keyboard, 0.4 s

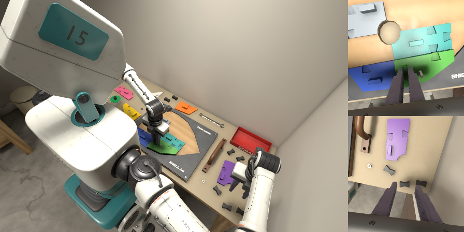R 299 745 238, 0 100 0, 86 0 -51, 44. L -53 824 519, 0 100 0, 81 0 -59, 11. Base. Camera 882, 4 76 64, 100 -5 0

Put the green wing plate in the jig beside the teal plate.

L> d1 f7 x11
